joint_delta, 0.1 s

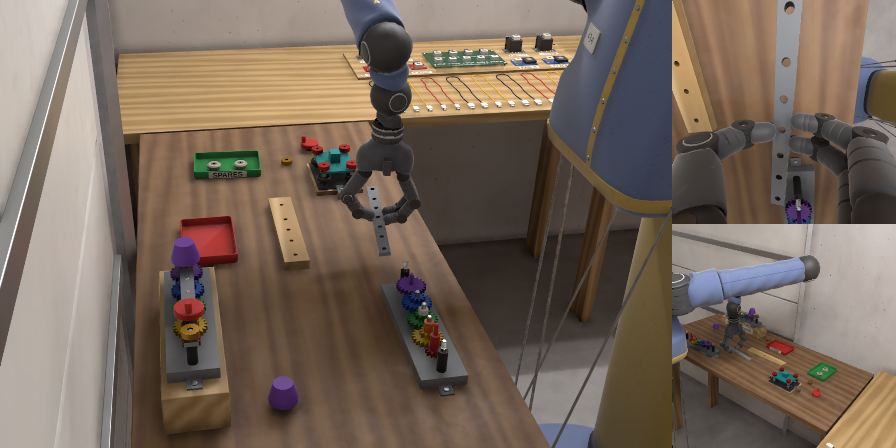R joints 102 30 -121 133 -66 -11 17, 519 -112 84, 4 -1 -100, -99 13 -4, 15, tips 0 -21 158, 15 17 159, -15 17 159. Torso joints 794. Base. Camera 884 1309 915, -17 -85 -50, -98 18 2

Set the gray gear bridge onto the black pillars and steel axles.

R508438525499492509551486t500511494i500491496m500491496 T499 B500500500
